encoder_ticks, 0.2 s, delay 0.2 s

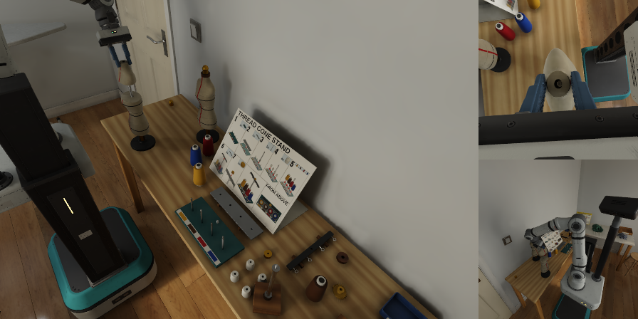R joints 77 1 115 -30 74 -64, 40 -382 408, -49 2 -87, 3 100 0, 33. Torso joints 532. Base. Camera -1047 -66 919, 55 -47 -69, -61 -79 5
2923,2063,3354,1712,2895,1318,33,532,0,0,2048

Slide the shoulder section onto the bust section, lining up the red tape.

2923,2100,3412,1695,2813,1368,29,532,0,0,2048
